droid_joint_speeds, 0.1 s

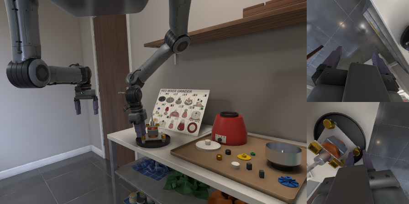R joints 55 6 -116 70 -55 -30 -87, 353 -58 69, 8 -12 -99, -89 44 -12, 29. L joints -8 2 -6 104 14 -96 -16, 381 234 189, 0 0 -100, -15 -99 0, 94. Torso joints 711. Base. Camera -559 -178 365, 99 5 -14, 5 -100 -5

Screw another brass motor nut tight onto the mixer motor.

[0.27, -0.19, -0.54, 0.03, 0.21, 0.34, -1.44, 0.69, 0.00, 0.00, 0.00, 0.00, 0.00, 0.00, 0.00, 0.00, 0.000, 0.000, 0.000, 0.00]
